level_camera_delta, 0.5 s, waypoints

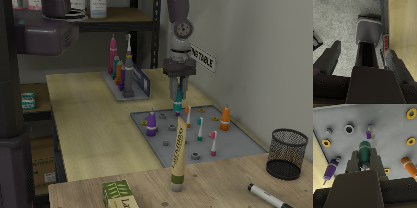R 92 449 1141, 1 100 0, 91 -1 40, 23. L -538 222 1412, 0 100 0, 100 0 -5, 94. Base. Camera 549, 2 39 92, 100 -5 0

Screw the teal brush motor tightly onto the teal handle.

R326462587499438501477 L500500500500500500500 B500500500
